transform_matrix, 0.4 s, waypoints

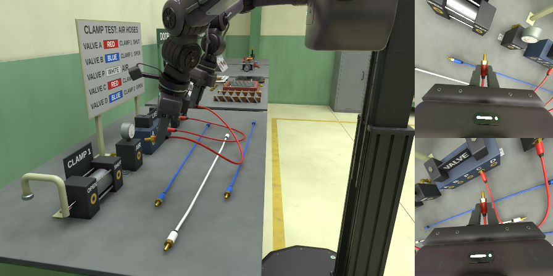R 487 -30 141, 31 11 -95, -30 -93 -20, 14. L 490 312 139, 32 -12 -94, 28 -94 21, 14. Base. Camera 241 1004 382, 18 -93 -32, -98 -19 0
right matrix: 0.903 -0.298 0.309 0.487 -0.344 -0.933 0.108 -0.030 0.256 -0.204 -0.945 0.141; gripper: 0.014
left matrix: 0.906 0.281 0.316 0.490 0.331 -0.936 -0.116 0.312 0.263 0.210 -0.942 0.139; gripper: 0.014
base: 0.000 0.000 0.000

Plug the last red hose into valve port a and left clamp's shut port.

right matrix: 0.948 -0.038 0.317 0.517 -0.114 -0.967 0.227 0.080 0.298 -0.251 -0.921 0.083; gripper: 0.000
left matrix: 0.944 0.040 0.328 0.517 0.119 -0.967 -0.225 0.343 0.308 0.251 -0.918 0.081; gripper: 0.000
